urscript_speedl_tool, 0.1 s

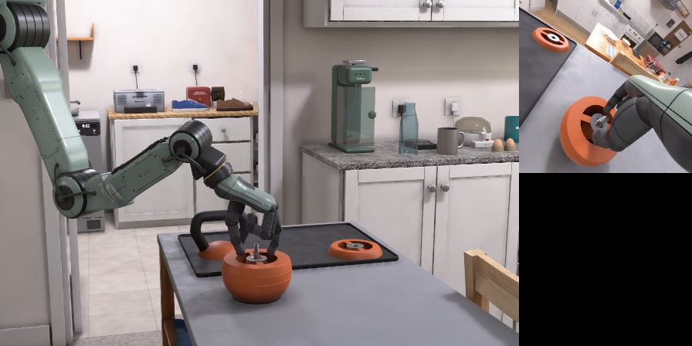R -10 424 1413, 2 100 0, 100 -2 -1, 27, tips 22 25 149, 20 88 150, 8 54 76, -13 52 68. Camera 529, 0 18 98, 100 0 0

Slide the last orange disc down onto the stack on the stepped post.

speedl(in_tool([0.056, 0.051, -0.109, 0.00, 0.00, 0.00]), a=5)
rq_move(195)
set_thumb([-0.011, -0.007, 0.000])
set_index([0.000, 0.000, 0.000])
set_middle([0.000, 0.000, 0.040])
set_ring([0.000, -0.010, 0.040])
